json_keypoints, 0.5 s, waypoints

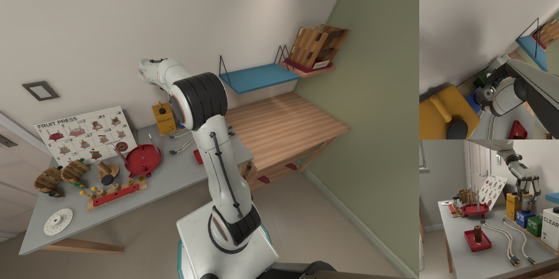R 705 -71 153, 0 1 -100, 29 -96 -1, 41, tips 21 35 177, 34 98 178, 9 98 177, -14 61 80, -31 59 72. Camera 10 119 666, 57 -32 -76, -48 -88 0
{"arm": {"points": [705.2, -71.4, 272.9, 696.2, -41.5, 153.1, 713.7, -100.0, 152.7], "thumb": [21.0, 35.4, 176.9], "index": [33.8, 97.6, 178.3], "middle": [8.8, 97.9, 177.1], "ring": [-14.5, 60.7, 79.6], "little": [-31.1, 59.1, 72.3]}}

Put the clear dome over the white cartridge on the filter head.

{"arm": {"points": [704.9, -73.2, 272.9, 678.6, -43.8, 153.2, 729.4, -101.6, 152.6], "thumb": [20.7, 26.7, 176.4], "index": [33.8, 103.9, 178.0], "middle": [8.8, 105.1, 177.2], "ring": [-14.5, 57.6, 86.2], "little": [-30.7, 57.1, 76.9]}}
